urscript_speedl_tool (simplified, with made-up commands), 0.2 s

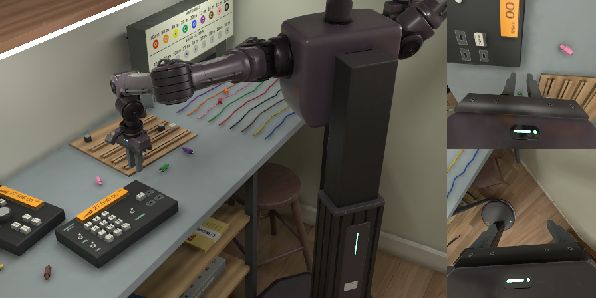R 586 709 1843, 0 100 0, 95 0 31, 110. L -295 951 1429, -3 100 4, -77 -4 64, 23. Base. Camera 1038, -1 53 85, 100 3 0

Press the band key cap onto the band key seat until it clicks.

right: speedl(in_tool([0.002, -0.001, 0.000, 0.00, 0.00, 0.00]), a=5)
right: rq_move(0)
left: speedl(in_tool([-0.161, 0.220, 0.002, -0.03, -0.02, -0.01]), a=5)
left: rq_move(202)
set_base([0.000, 0.000, 0.00])
